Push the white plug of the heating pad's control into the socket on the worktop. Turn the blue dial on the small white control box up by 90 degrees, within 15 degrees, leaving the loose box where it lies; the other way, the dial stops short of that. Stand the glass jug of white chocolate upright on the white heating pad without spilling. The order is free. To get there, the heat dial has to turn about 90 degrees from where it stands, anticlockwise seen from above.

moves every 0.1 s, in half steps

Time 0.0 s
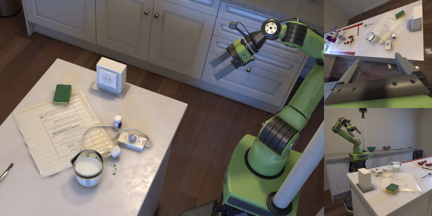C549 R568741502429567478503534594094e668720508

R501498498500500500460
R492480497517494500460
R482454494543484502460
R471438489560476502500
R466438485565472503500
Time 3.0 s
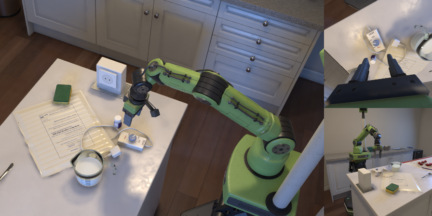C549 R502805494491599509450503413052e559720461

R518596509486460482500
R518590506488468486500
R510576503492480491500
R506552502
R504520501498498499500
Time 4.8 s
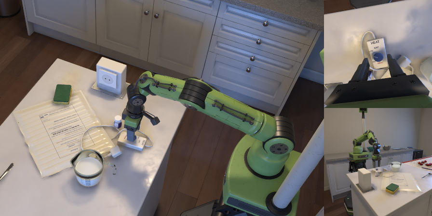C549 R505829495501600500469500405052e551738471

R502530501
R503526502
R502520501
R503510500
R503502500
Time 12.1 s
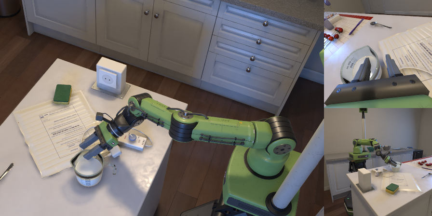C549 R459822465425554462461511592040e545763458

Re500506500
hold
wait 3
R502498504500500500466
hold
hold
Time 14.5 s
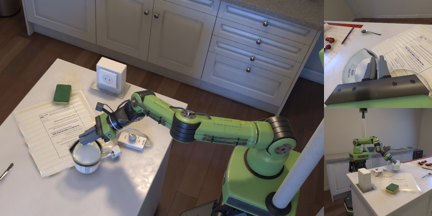C549 R456813473419554478480509598012e546755452

R491488543497530500500
R491488543497530500500
R492490541497530500500
R492492541497530500500
R491492538497528500500
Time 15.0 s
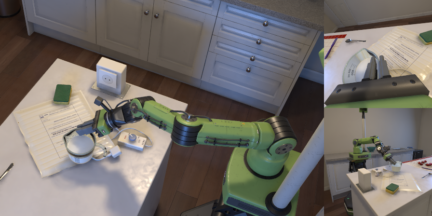C549 R452812484416554502508509599012e546754447

R490492540497528500500
R490492540497528500500
R491492538497530500500
R491492538498530503500
R493494537498530503500
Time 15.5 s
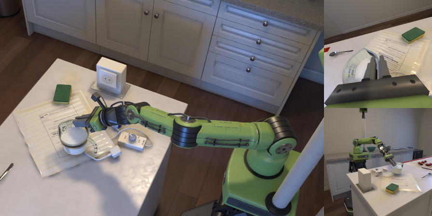C549 R449812494420555524534509593012e546756447

R493494537499528502500
R491492536497528500500
R491494536496528502500
R492496534498526503500
R495504526498522503500
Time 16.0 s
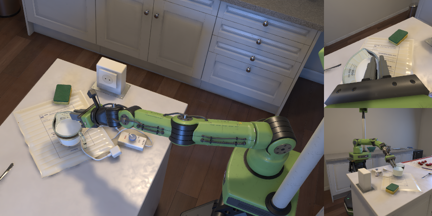C549 R445813504429555545558508581012e545763454

R499514514498514503500
R502522507
R504520501498500503500
R504512498
hold
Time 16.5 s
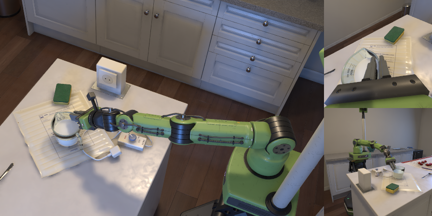C549 R444819506432554549563510577011e545770459

hold
hold
R503504500500500500540
R503504500500500500540
R503504500500500503540
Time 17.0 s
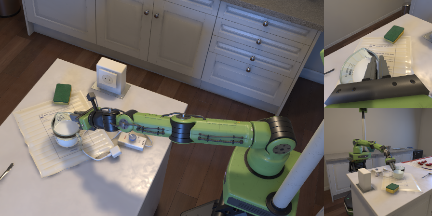C549 R445819506432555549563510577011e545770461

R501502498500500503540
R503500500502500501534
hold
hold
hold
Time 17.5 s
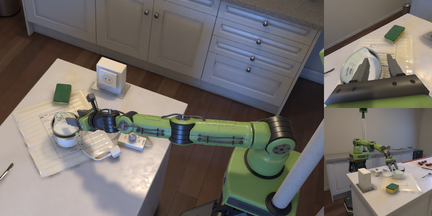C549 R444820506432554549563510577052e545771460

R504486501
R508468499
R511452496
R517448490
R532452477507504498500
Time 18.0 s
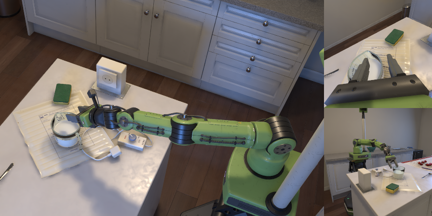C549 R446812505432554549563510577052e545763454

R557460457516510495500
R575472439522516494500
R584484433525518493500
R586498434526518492500
R585510436524518491500
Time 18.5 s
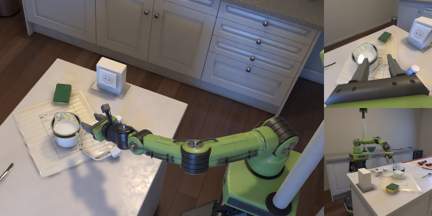C549 R464806489441547566572493569052e553757421

R582520436524518491500
R582530436524520491500
R581540438522520491500
R577548440520518493500
R569554447519516491500
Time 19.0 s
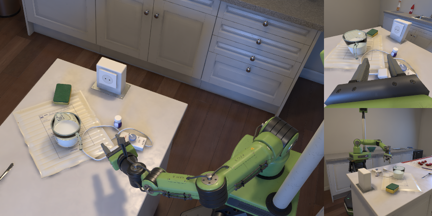C549 R485815473456536583580475554052e566769401

R558558458516514492500
R538558479511510496500
R516550502
R502534514501502498500
R500514510
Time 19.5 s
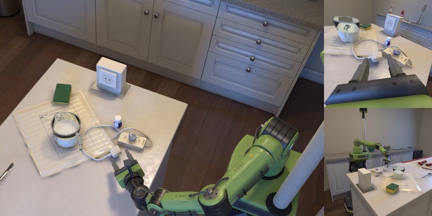C549 R493829468464530588583467545052e570781400

hold
hold
R498506513499502502500
R490516527499506502500
R489518532499506502500
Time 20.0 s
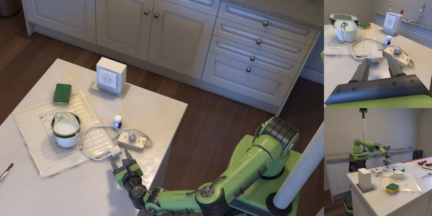C549 R492831471465530589584468544052e567783403

R491512528
R494508525
R495504521499500502500
R498502513
hold
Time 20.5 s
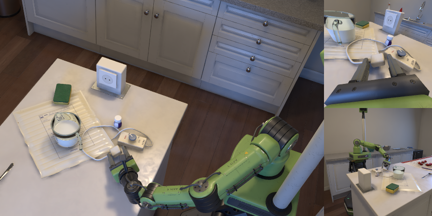C549 R489834477467530589585469542052e564785408

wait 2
R503496502500500500460
R503496502500500500460
R503496502500500500460
hold
R503498500500500500460
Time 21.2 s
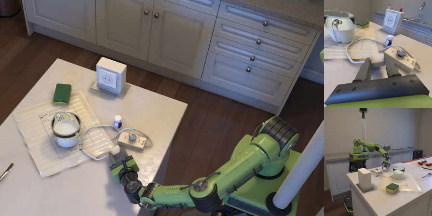C549 R489834477467530589585468543039e564785408

R503498500500500500490
R502498501500500500490
R502498501500500500490
hold
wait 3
R516476502499500502500
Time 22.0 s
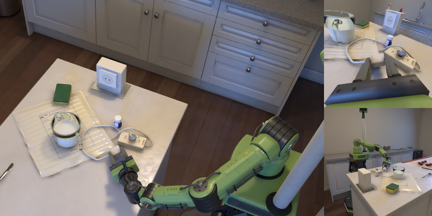C549 R489834477467530589585468542039e564786408

R529458501496500505500
R530454500491500518500
R526462499486500532500
R520472497479500549500
R514478498473500560500
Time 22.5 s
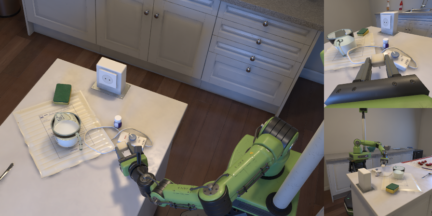C549 R495825476457532585589499545039e569775399

R510480497471500563500
R508478496468502563500
R505478496465502561500e512484487
R501478498463500560500e507482490
R498478499459498559500e501480498
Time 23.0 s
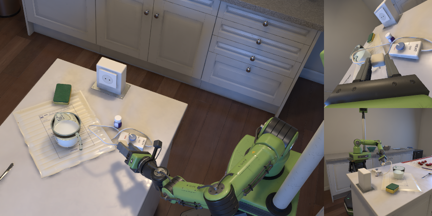C549 R496820475440529575572560534039e572769396

R497480500457500558500e500482500
R493474500454500555500e495482504
R490476500454500553500e492484504
R487482500452500551500
R483474503449500552500
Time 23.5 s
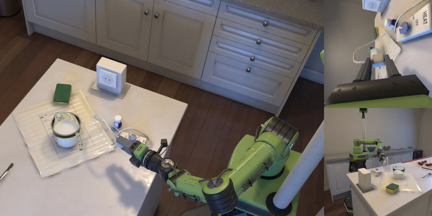C549 R493815475426526562533594499039e570765397

R482476504447500548500
R481476506445500547500
R480476507444502546500
R477476508443502543500
R474478508442502542500e478486526
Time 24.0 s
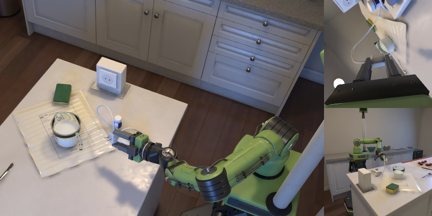C549 R486809476417523550494586450039e565760403

R473478510440502540500e477486531
R473476513439502539500e477484535
R474476515440504538500
R471478519438504536500
R470480520438504536500
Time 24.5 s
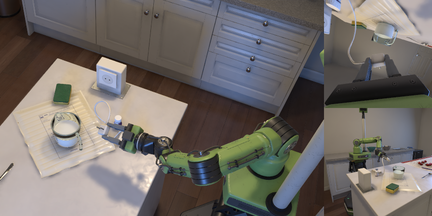C549 R478804480411519540469539413039e558755413

R469480525439506535500
R470482527438508534500
R470484530436508532500
R471484536438508534500e480488555
R473488543438510534500e480494557
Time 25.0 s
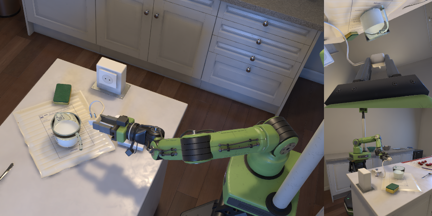C549 R469801488408514537460475412039e552750427

R475490547438510534500e481498563
R480494555438512534500e483498567
R482498561441512533500e484504568
R486504572441514536500e485514574
R491508583441516536500
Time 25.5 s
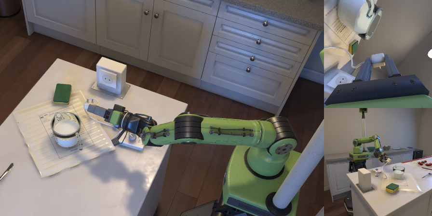C549 R463801504410508542468421447039e547751446

R499516592445518537500
R506522599449518535500
R515528604456518532500
R521532605464518528500
R527534602472518524500e507554568
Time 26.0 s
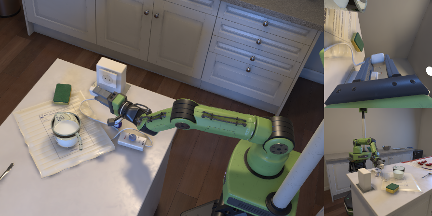C549 R465809532417502555489401488039e546760468

R530534594480516520500e509560559
R530536584485514516500e515558554
R528540573489512512500e517558547
R522538551492506507500e515550534
R514530528498502503500
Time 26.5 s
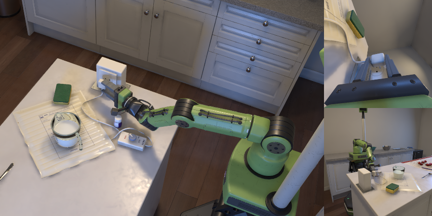C549 R470819551422500563500400500039e549775481

R507514510
hold
R503498500
hold
hold
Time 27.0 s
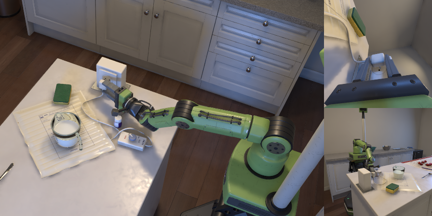C549 R471821551422500563500400500039e550778483

R502500501
R502502501
R504502505
R506498509
R507498510
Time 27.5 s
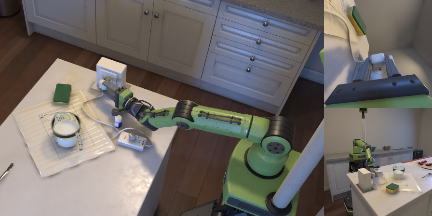C549 R471822552422500563500400500039e551779483

R507496510
R507496510
R507496510
R508496513
R507494518
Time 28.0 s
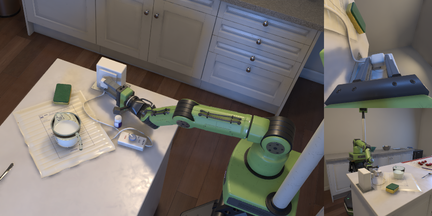C549 R472822555422500563500400500039e551779485

R509494519
R509496522500502500500
R509496522
hold
hold
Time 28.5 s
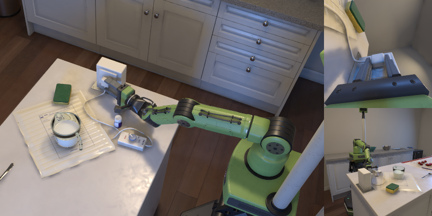C549 R472822556422500562500400500039e552779486

R506496512
hold
R509496519
R513496527
R515496534501502498500
R516496539501502498500
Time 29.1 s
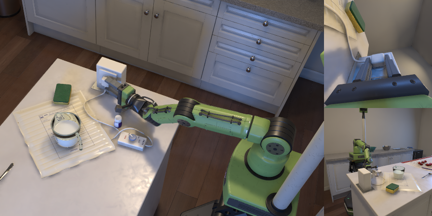C549 R473822556421500561500400500039e552779487

R517496545501508498500
R519496551500512500500
R521496553
R520496547501508498500
hold
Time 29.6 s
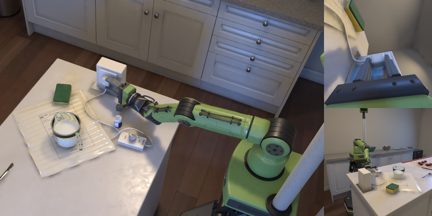C549 R473822558420500560501400500039e553779489

R518496543
R513496530
R509496519
R508496516
R508496516
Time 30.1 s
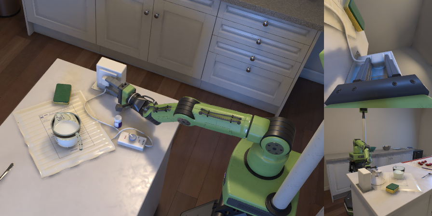C549 R473822558421500561501400501039e553779488

hold
hold
R504496505
R501496496
R500496493
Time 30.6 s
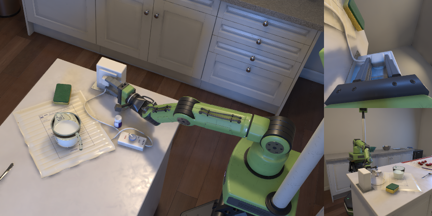C549 R473822558422500563500400500039e552778487

R500496493
hold
hold
R500496493500500500513
hold
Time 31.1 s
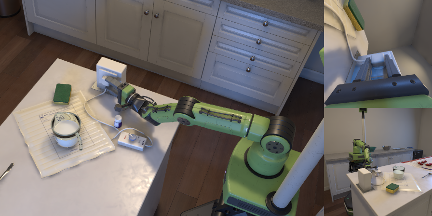C549 R473822558422500563500400500039e552778487

hold
hold
hold
R503498502500502500500
R511500496498502496500e494490491
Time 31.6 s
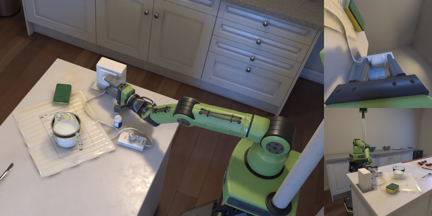C549 R473822557423500563500400500052e552778487

R523498482491500488500e484454478
R527484470485500484500e481416471
R525464469484500481500
R523448472483500480500
R521432475479500477500
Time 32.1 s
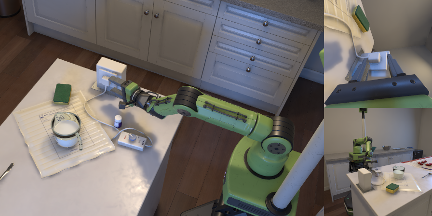C549 R479814550424521562484402513052e549757480

R522424474477500473500
R524424471476500472500
R525424466474500471500
R526424465474500468500
R521438471479500475500
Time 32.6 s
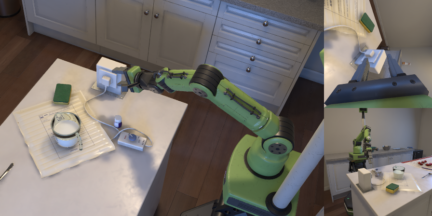C549 R485795542434552554460415533052e558725474

R512466487
R504490498
hold
hold
R503496500
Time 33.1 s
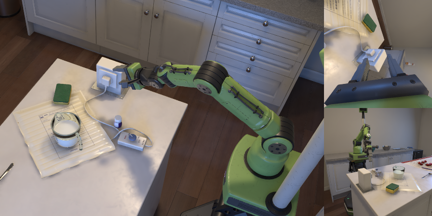C549 R486793541436556553457417535052e561721474

hold
hold
hold
hold
hold
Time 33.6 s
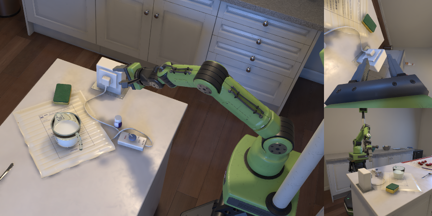C549 R486793541436556553457417535052e561721473

hold
hold
hold
hold
hold
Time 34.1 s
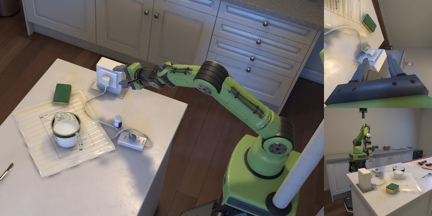C549 R486793541436556553457417535052e561721473

done
